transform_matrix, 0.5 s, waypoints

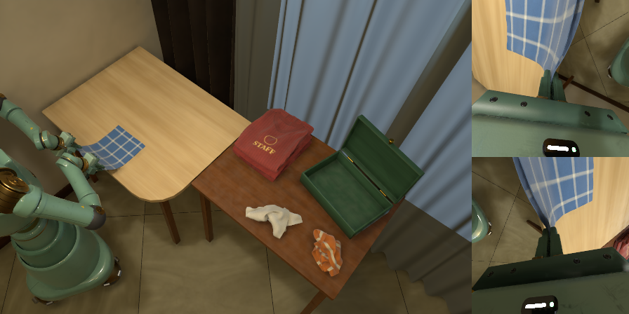R 383 -91 91, 53 1 -85, 85 0 53, 3. L 380 81 89, 52 0 -85, -85 0 -52, 3. Base. Camera 98 -1140 1615, 41 34 -84, 66 -75 2
right matrix: -0.005 0.848 0.529 0.383 1.000 -0.002 0.013 -0.091 0.012 0.530 -0.848 0.091; gripper: 0.003
left matrix: 0.001 -0.852 0.524 0.380 -1.000 -0.004 -0.005 0.081 0.006 -0.524 -0.852 0.089; gripper: 0.003
base: 0.000 0.000 0.000

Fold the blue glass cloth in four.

right matrix: -0.002 0.976 0.218 0.378 1.000 0.002 0.002 -0.091 0.001 0.218 -0.976 0.133
left matrix: -0.002 -0.977 0.214 0.377 -1.000 0.001 -0.002 0.081 0.001 -0.214 -0.977 0.132
